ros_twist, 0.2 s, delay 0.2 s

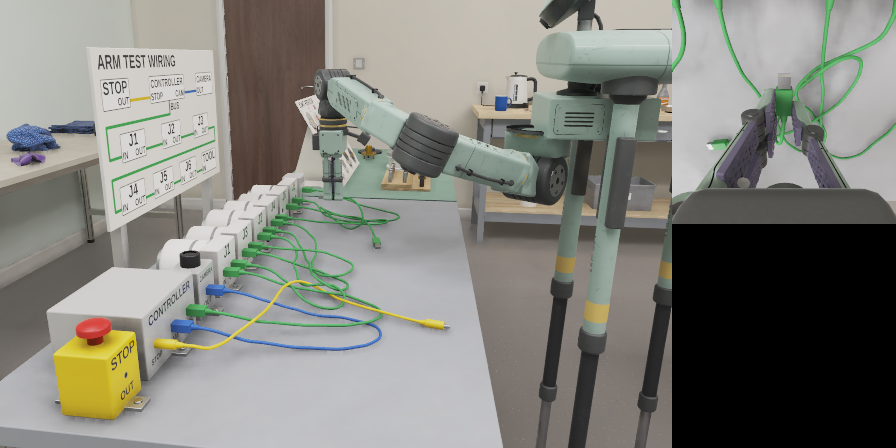R 669 -26 91, -1 0 -100, 1 -100 0, 15. Base. Camera 463 1280 398, 15 -95 -28, -99 -15 0

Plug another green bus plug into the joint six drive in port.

twist: {linear: {x: 0.104, y: -0.002, z: -0.091}, angular: {x: 0.00, y: 0.00, z: 0.00}}
gripper: {position: 0.000}
cmd_vel: {linear: {x: 0.000, y: 0.000}, angular: {z: 0.00}}
